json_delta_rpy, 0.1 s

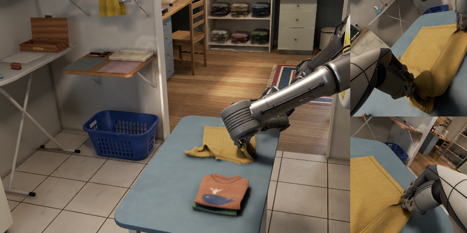R 497 -230 837, 19 0 -98, 57 -81 11, 0, tips 17 40 135, 26 54 136, 7 55 136, -11 51 132. L 477 10 872, 3 0 -100, -94 34 -3, 0, tips 17 -41 134, 26 -54 136, 4 -53 135, -11 -51 131. Base. Camera 219 1484 1703, 32 -85 -42, -94 -32 -5

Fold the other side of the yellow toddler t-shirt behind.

{"right": {"position": {"x": 1.1, "y": 0.2, "z": -1.2}}, "left": {"position": {"x": 4.0, "y": 0.5, "z": -6.2}, "rotation": {"roll": 0.0, "pitch": 0.6, "yaw": -0.1}}}
